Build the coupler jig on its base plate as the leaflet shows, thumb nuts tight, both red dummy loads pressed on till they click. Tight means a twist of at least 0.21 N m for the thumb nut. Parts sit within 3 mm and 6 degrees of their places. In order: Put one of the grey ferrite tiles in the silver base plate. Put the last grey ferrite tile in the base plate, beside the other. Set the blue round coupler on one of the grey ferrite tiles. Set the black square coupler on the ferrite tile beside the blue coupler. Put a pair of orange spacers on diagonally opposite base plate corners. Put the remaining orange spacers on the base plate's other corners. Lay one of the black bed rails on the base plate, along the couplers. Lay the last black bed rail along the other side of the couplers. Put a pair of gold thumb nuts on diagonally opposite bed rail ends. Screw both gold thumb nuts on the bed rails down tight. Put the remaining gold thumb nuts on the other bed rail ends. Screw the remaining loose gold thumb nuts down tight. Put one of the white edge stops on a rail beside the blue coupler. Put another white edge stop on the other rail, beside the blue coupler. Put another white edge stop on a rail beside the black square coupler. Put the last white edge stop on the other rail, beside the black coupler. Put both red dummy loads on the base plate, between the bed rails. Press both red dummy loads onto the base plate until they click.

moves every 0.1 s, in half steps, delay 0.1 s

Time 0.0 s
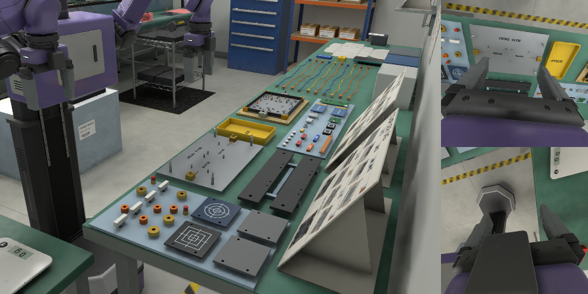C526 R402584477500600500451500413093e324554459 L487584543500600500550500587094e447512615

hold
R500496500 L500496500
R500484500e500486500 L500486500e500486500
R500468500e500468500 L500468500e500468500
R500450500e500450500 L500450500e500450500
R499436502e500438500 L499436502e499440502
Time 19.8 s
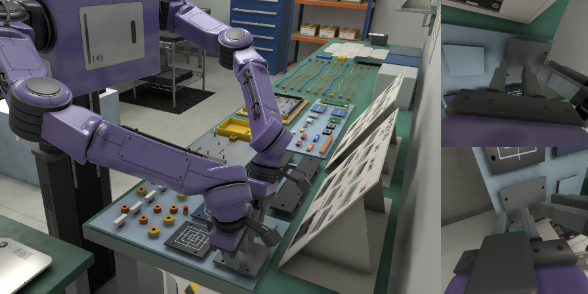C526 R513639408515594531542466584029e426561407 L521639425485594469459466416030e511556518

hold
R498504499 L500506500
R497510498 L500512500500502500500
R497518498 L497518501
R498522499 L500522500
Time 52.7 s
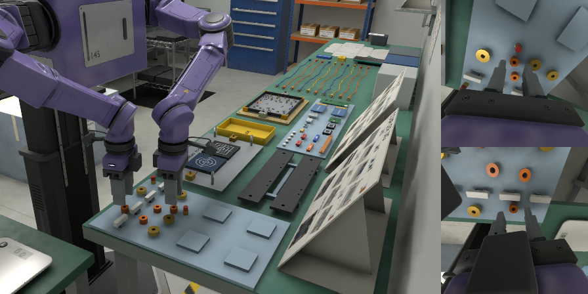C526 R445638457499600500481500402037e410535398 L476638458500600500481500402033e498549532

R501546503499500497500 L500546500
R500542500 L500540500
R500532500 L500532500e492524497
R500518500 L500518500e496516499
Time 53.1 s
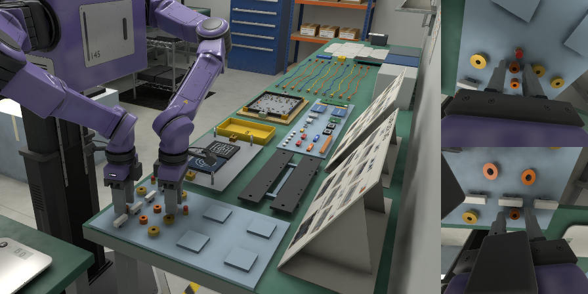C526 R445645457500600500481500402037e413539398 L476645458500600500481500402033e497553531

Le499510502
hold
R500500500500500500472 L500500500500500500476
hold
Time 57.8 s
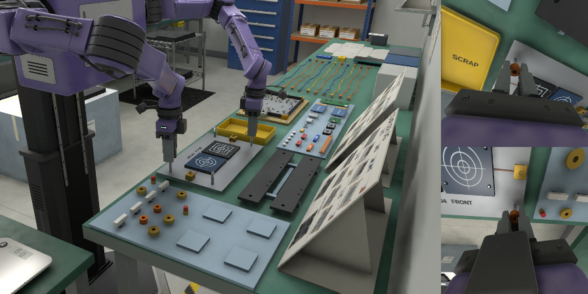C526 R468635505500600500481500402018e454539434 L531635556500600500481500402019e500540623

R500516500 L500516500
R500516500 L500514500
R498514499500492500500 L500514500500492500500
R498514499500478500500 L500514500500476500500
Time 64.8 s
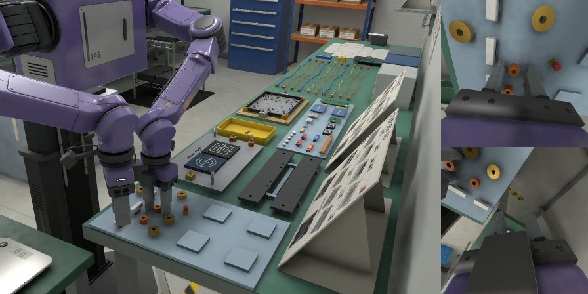C526 R453625421500600500536500407037e380537395 L466646458500600500590500456038e493550526

hold
hold
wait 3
R501502506500494500500 L499492502
R503504514500482500500 L499480502e507494507
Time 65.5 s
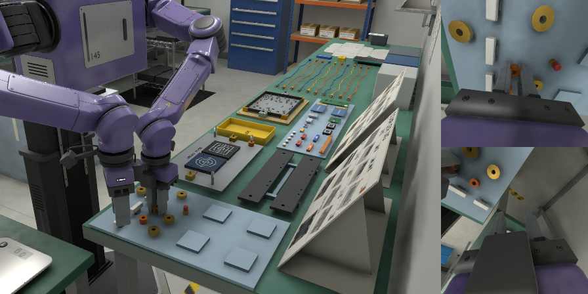C526 R453625421500600500536500407037e380537395 L466646458500600500590500456018e493550526

R506508526500464500500 L499460502
R510512538500444500500 L501442506
R514518553499422502500 L507432522
R516522565499404502500 L513432541
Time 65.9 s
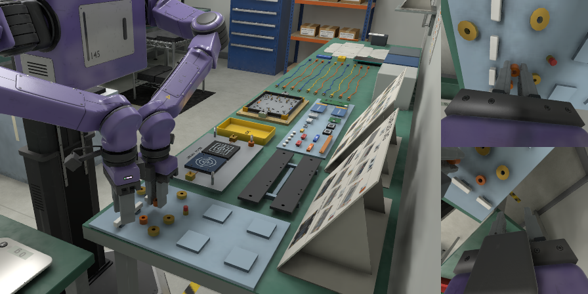C526 R454627425500600500554500416037e383536395 L466640458500600500590500456018e494548527

R518524573500394500500e574500502 L522448574e554450559
R518526576500390500500e573506504 L532466602e559458580
R517528575501394498500e570512507 L539482627e564462600
R516528569501400498500e569512509 L542492640e561464612
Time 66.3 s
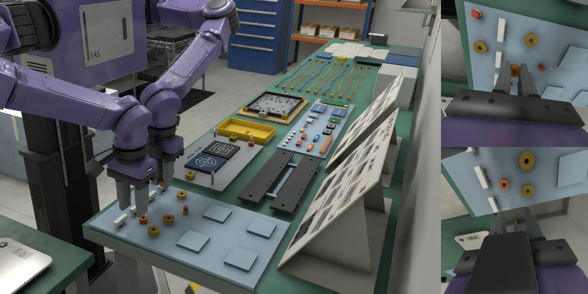C526 R457631437499600500593500464037e397536395 L470631472500600499590499456018e504538539

R514528558501418498500e559512509 L543496649e555466621
R511526544501438498500 L542498650e548470628
R506522526500460500500 L542498650502500501500e539474637
R503518514 L543498649e528478639
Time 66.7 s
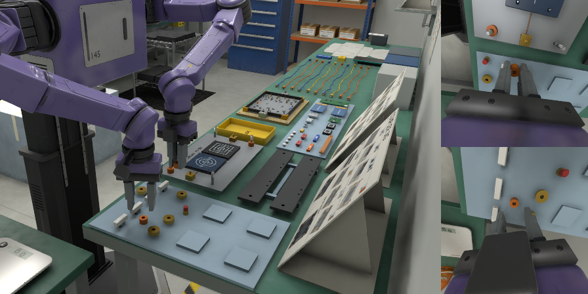C526 R459635445500600500600500503037e406538396 L477631495500600499590499456018e512533558

L543498649e518478646
L544500652e505486654
L544500652e492488662
L542500650e478492669
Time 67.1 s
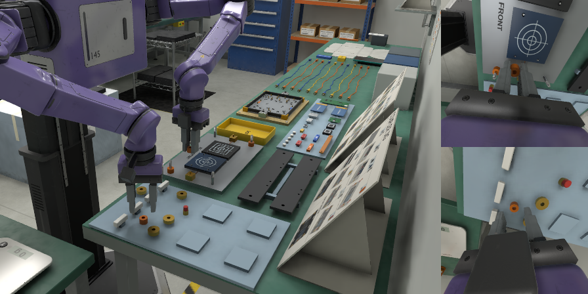C526 R459637446500600500600500507037e407538397 L485630518500600499590500456018e515530582

L542498650e459496676
L542498650e437506683
L542498650e412520687
R500500500 L543500649e385538688
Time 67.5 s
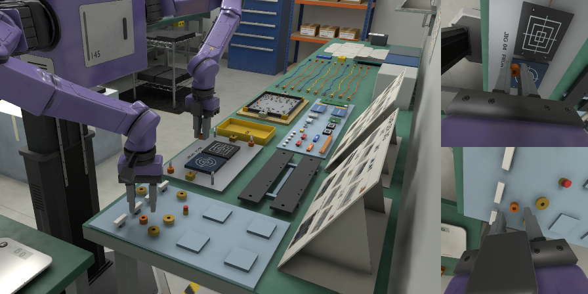C526 R459637446500600500600500507037e407538397 L492630541500600499590500456018e507530611

L543500646e354562684
L538504638e329588664
L530510618e334596624
L523516596e361584582
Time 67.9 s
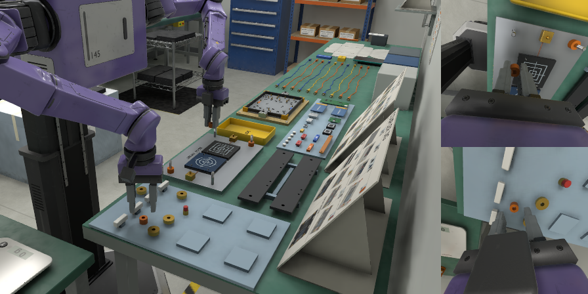C526 R459637446500600500600500507037e407538397 L499630562500600499590499456018e483542639

L515518563
L508518537
hold
hold
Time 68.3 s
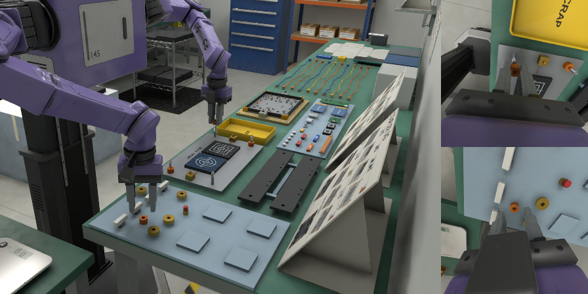C526 R459637446500600500600500507037e407538397 L501632570500600500590500456018e472549644

hold
hold
R499512502
R498524503
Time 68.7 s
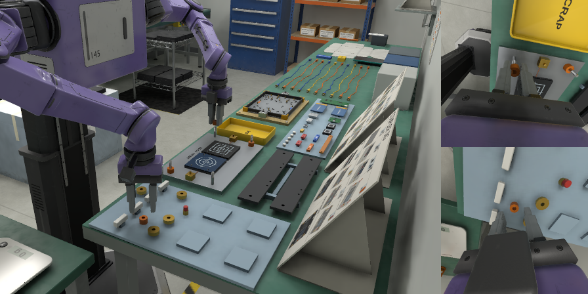C526 R459637446500600500600500507037e407538397 L500632571500600500590500456018e471549644

R498540503
R499544502
R499540502
R500530500
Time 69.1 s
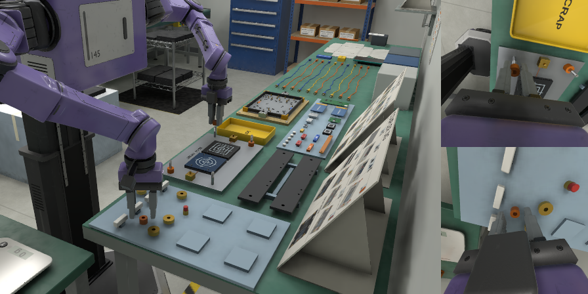C526 R459643446499600500600501507037e410541397 L501633571500600500590500456018e471549644

R500518500
hold
hold
R500502500501500498472
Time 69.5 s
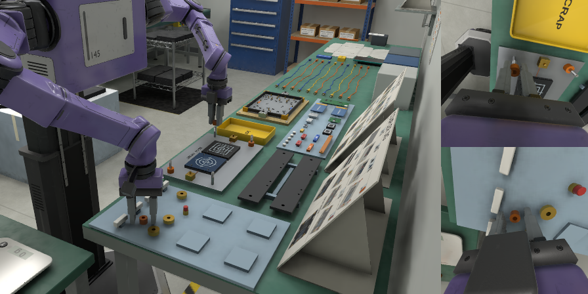C526 R459646446500600500600500507037e411542398 L501632571500600500590500456018e471549644

hold
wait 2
R500500500
R500494500
R500484500e494496498
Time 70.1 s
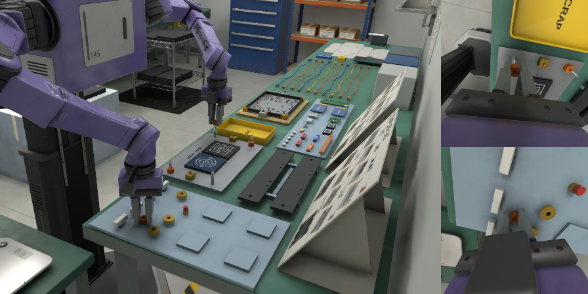C526 R459646446500600500600500507017e410542398 L501633571500600500590500456018e471549644

R500466500e485486494
R502448501e480482494
R508436510
R519434522
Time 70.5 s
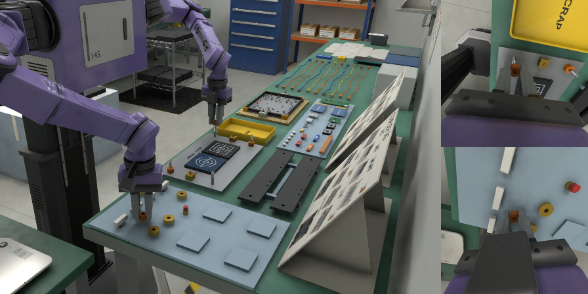C526 R459642446501600500600499507017e408540397 L501633571500600500590500456018e471549644

R537444542
R556458563
R575474581499498502500e604486543
R585486595e621500561
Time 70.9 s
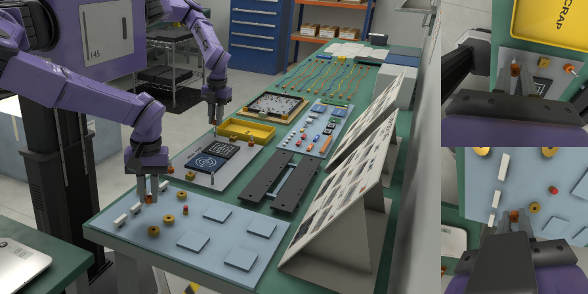C526 R465632453500600500600500507017e417535400 L500632571500600500590500456018e471549644

R592492602e621504571
R594494606e614508578
R596494607e606510585
R594496606e597516591
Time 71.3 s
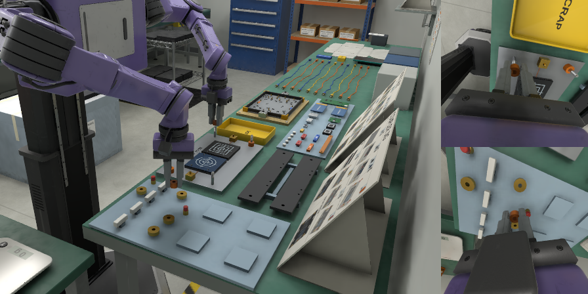C526 R477630466499600499600501507017e432536409 L501633571500600500590500456018e471549644

R592498602e584516590
R587502596e572522586
R572506582
R556510563
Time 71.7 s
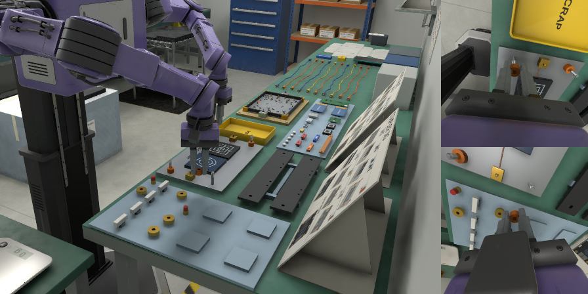C526 R494630484499600500600501507017e449539426 L501633571500600500590500456018e471549644

R536514539
R521514519
hold
hold
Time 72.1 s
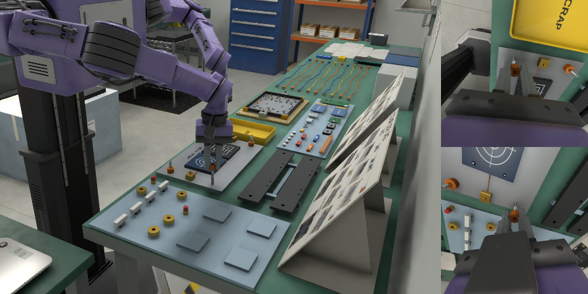C526 R500632490500600500600500507017e452541432 L501633571500600500590500456018e471549644

hold
hold
R498502499 L499502502
R497504501 L501504503
R497508501 L501508503
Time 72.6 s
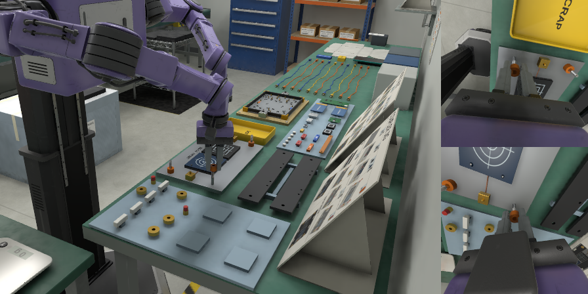C526 R500633490500600500600500507017e452541432 L501633571500600500590500456018e471549644

R499510502 L501512503
R500514500 L499514502
R500514500 L499516502
R500516500 L500516500
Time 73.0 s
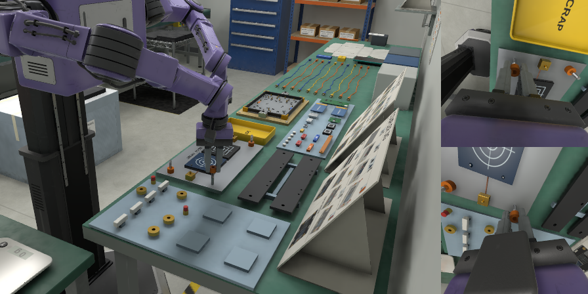C526 R500634490500600500600500507017e453542432 L500635571500600500590500456018e472549644

R500516500 L500516500
R500516500 L500516500
R500514500 L500516500
R500514500500510500500 L500514500500492500500
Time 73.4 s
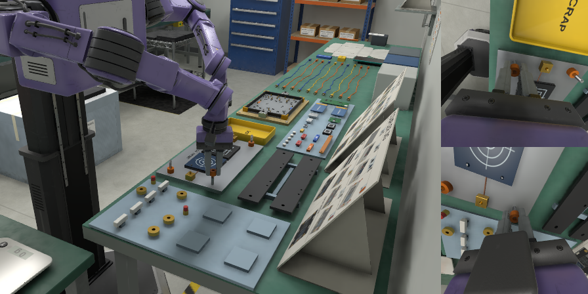C526 R500637490500600500600500507017e453544433 L501637571500600500590500456018e474547643

R500512500500524500500e501508503 L500512500500476500500
R500512500500538500500e501508503 L500510500500462500500
R500508500500546500500 L500508500500454500500
R500508500501550498500 L498506499500450500500
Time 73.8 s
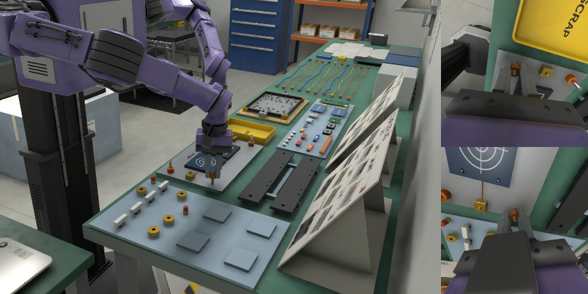C526 R500639490500600500600500491017e453545433 L501639571500600500596500471018e476546642

R500508500501552498500 L498506499500450500500
R500510500500552500500 L500508500500448500500
R500514500500552500500e504500508 L500510500500450500500
R499518502500542500500 L500512500499458502500
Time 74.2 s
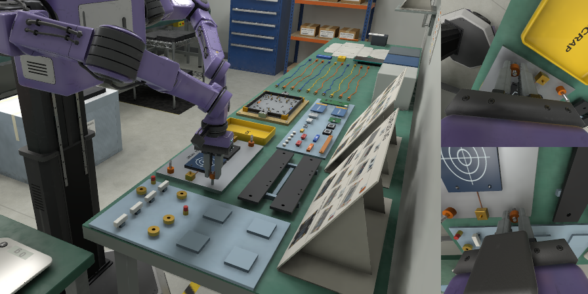C526 R500639490500600500593500465017e454543434 L500640571500600500600500498018e478545641

R502500501500494500500 L502500501500506500500
R503496499
hold
L500496500
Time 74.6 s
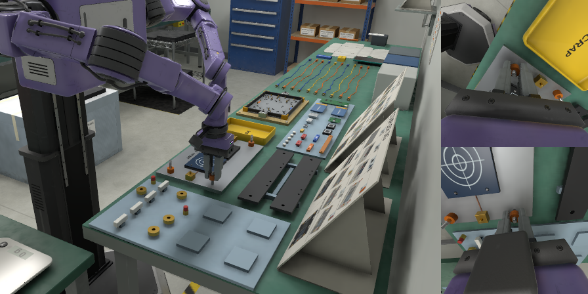C526 R500639490500600500594500466017e453543434 L501640571500600500600500497018e477546642

hold
hold
hold
R500504500 L500502500
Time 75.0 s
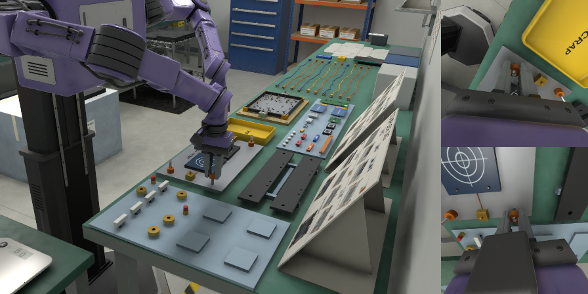C526 R500639490500600500594500467017e453543434 L501640571500600500600500496018e477546642

R500506500500496500500 L500506500
R500508500500484500500 L500510500
R500508500500470500500 L500514500
R500508500500458500500 L500516500
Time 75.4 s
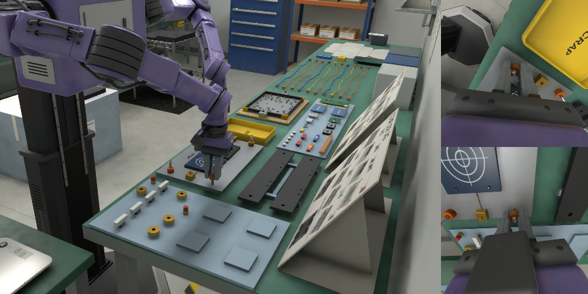C526 R500640490500600500596500473017e454543434 L501641571500600500600500496018e479545641

R500510500500454500500 L500516500
R500512500500464500500e497518498 L500516500
R500514500 L500514500
R500514500 L500510500
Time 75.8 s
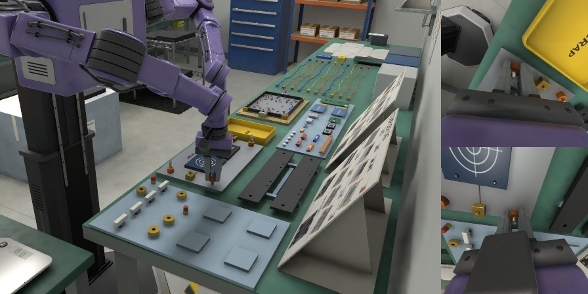C526 R500641490500600500600500494017e453545434 L501644571500600500600500496018e483542639

R500516500
R500516500
R500514500
R500510500
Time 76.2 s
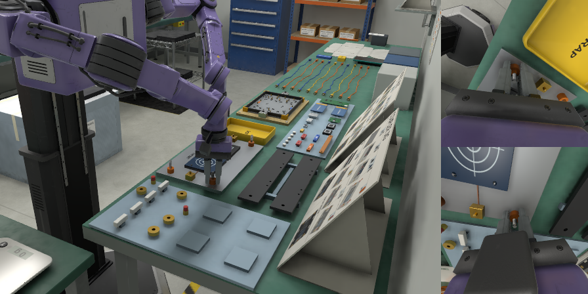C526 R500644490500600500600500494017e453547434 L501645571500600500600500496018e484541638

R500506500
hold
hold
R500502500500500500516 L500500500500500500516
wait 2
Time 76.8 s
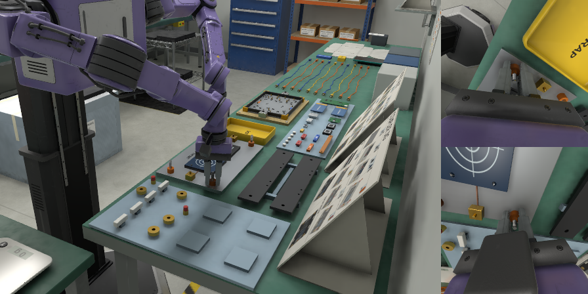C526 R500644490500600500600500494028e453547434 L501645571500600500600500496022e484541638

R500500500
R500496500 L498496499
R500488500 L498488499
R500472500 L501474498
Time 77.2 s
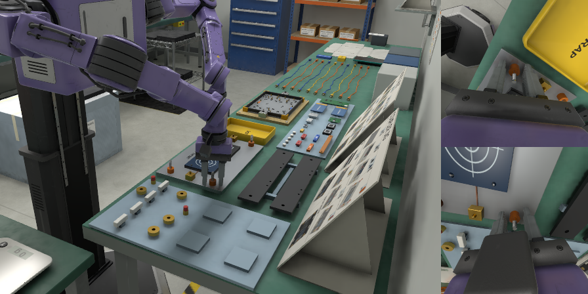C526 R500644490500600500600500494033e453547434 L500644571500600500600500496034e483542638

R497452498 L502454497
R488436489e489460473 L506442487500502500500
R475428476e481452458 L517436473500506500500
R456430458500500500504e464450439 L531444451500510500539
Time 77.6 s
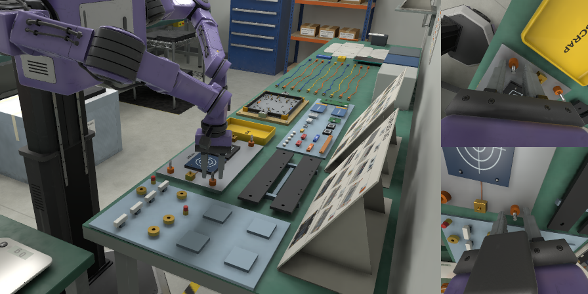C526 R498636489501600500600499494033e452541431 L501636570500600500600500495034e478545641

R435438436e447444422 L549460425502514501500
R416450420e432452412 L565476402502518501500
R406460411e418458407 L575490384502520501500
R410470416 L577496374500522500500
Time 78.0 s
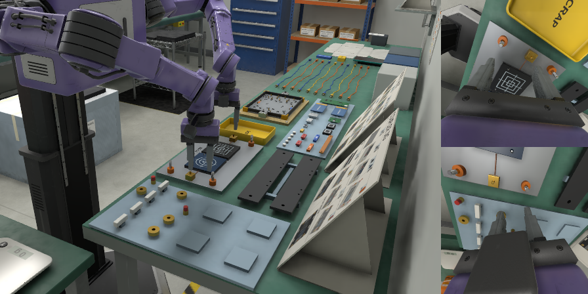C526 R489627480501600500600499495037e446535422 L509632559500600501599500488073e491535632

R421482428 L578498369498524499500
R442494450 L578498369497524501500e571488362
R464504471 L580498370497524501500e555502371
R483508486 L581500371497524501500e543514381
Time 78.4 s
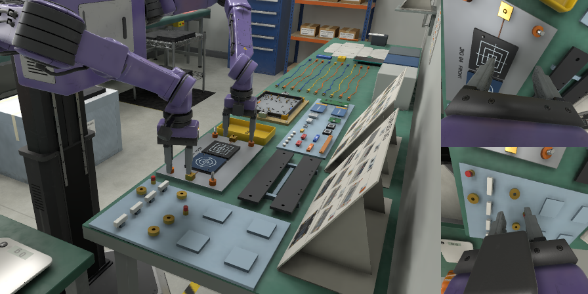C526 R477624469501600500600499494037e432531410 L522631537500600501597500474073e510527603

L581500371498524499500e534518380
L578502376498522499500e526528384
L573506383498520499500e518534393
R498500499 L563512402498518499500
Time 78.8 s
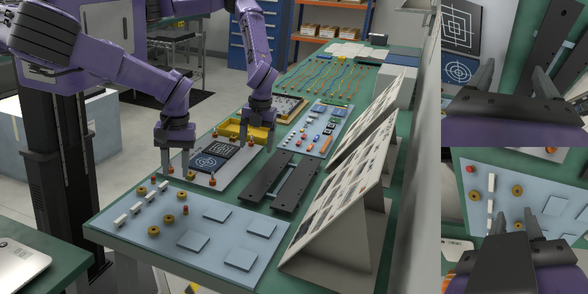C526 R476625468501600500600499494037e432531409 L534631517500600501593501462073e515530584

L548520426498514499500
L533524452
L520522475
L510518492498502499500
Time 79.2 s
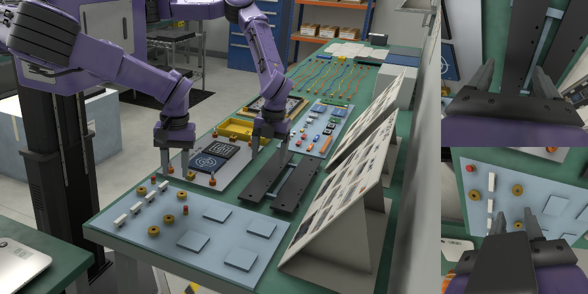C526 R476625468500600500600500494037e432531409 L540634507500600501590501457073e515535573

hold
hold
hold
L500500500
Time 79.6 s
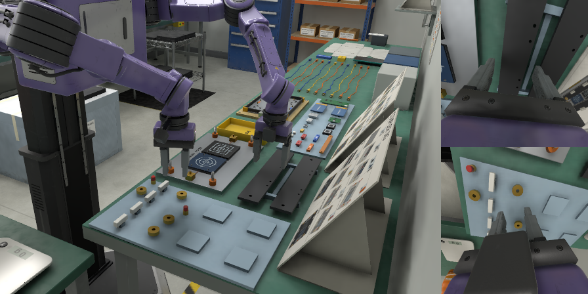C526 R476625468500600500600500494037e432531409 L541636507500600500590500456073e515536573

hold
L500502500
L500512500
L500524500
L500538500
L503546499
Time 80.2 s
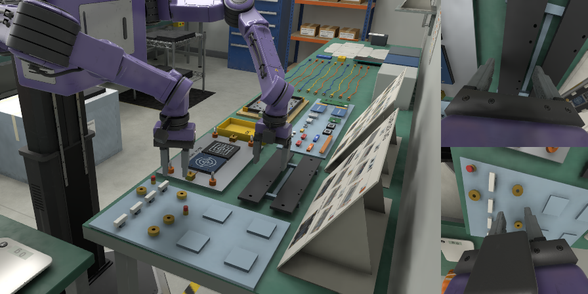C526 R476625468500600500600500494037e432531409 L541639507500600500590500456073e515538572

L503542499
L500532500
L500518500
hold
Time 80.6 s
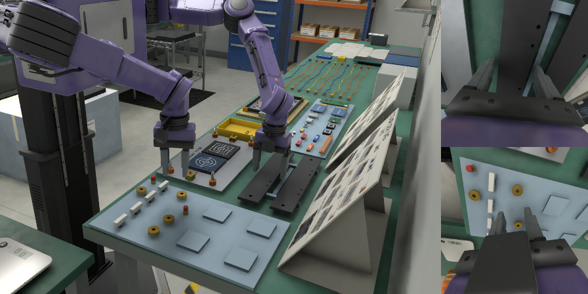C526 R476625468500600500600500494037e432531409 L541644507500600501590500456073e515541570

hold
L500500500498500499474
hold
hold
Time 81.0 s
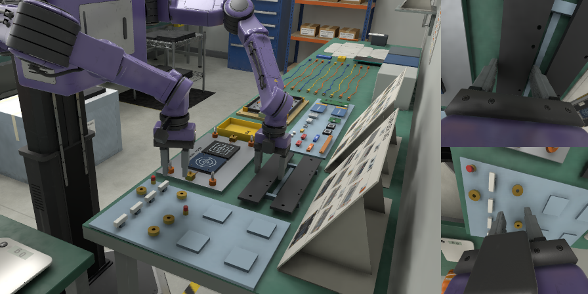C526 R476625468500600500600500494037e432531409 L541645507500600500590500456057e515541570

L500500500500500500500
hold
L500492500
L500484500e500494510
L499464502e503484517
L493448503
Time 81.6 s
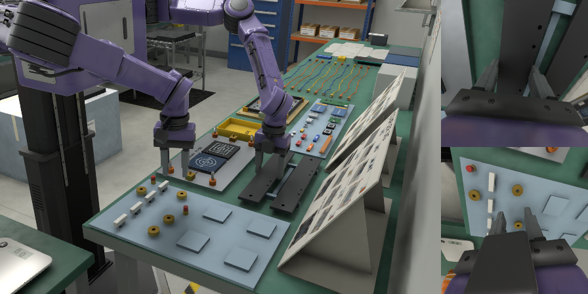C526 R476625468500600500600500494037e432531409 L541644507500600500590500456058e515541571

L480436511
L464434521
L439446538
L418462553e493450566
